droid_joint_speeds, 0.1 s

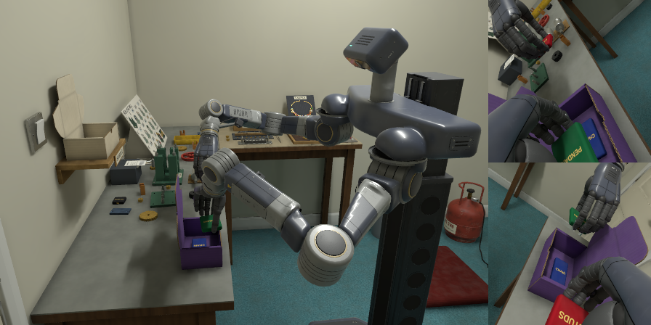R joints 54 83 -71 81 114 -82 -53, 502 -194 963, 1 8 -100, 17 98 9, 45, tips 15 17 124, 21 76 125, 5 77 125, -12 77 121, -27 73 109. L joints 36 78 -68 87 95 -76 -42, 511 66 945, 13 -2 -99, -7 100 -3, 65, tips 15 -7 124, 21 -87 125, 4 -87 125, -12 -84 122, -27 -83 109. Torso joints 489. Base. Camera 531 987 1466, -11 -93 -36, -99 12 0

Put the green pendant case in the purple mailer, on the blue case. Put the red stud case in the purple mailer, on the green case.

[0.01, -0.01, 0.00, 0.01, -0.01, 0.01, 0.00, 0.69, 0.000, 0.000, 0.000, 0.000, 0.000, 0.000, 0.000, 0.000, 0.000, 0.000, 0.000, 0.000, 0.000, 0.000, 0.000, -0.54, -0.06, -0.14, -0.45, -0.22, 0.17, -0.18, 0.48, 0.000, 0.000, 0.000, 0.000, 0.000, 0.000, 0.000, 0.000, 0.000, 0.000, 0.000, 0.000, 0.000, 0.000, 0.000, 0.004, 0.000, 0.000, 0.00]
